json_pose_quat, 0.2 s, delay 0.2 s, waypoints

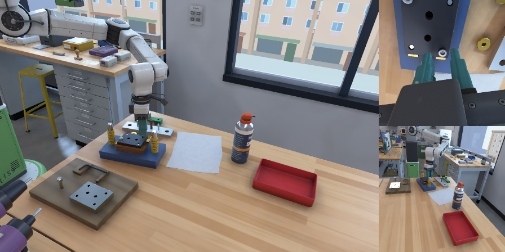R 796 73 109, 0 0 -100, -46 89 0, 26. Base. Camera 1285 -685 667, -31 80 -51, 92 39 4
{"arm": {"position": [0.796, 0.073, 0.109], "rotation": [0.002, 0.234, -0.972, 0.000], "gripper": 0.026}, "base": [0.000, 0.000, 0.000]}

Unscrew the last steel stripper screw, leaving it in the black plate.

{"arm": {"position": [0.795, 0.073, 0.090], "rotation": [-0.001, -0.075, -0.997, 0.002]}}
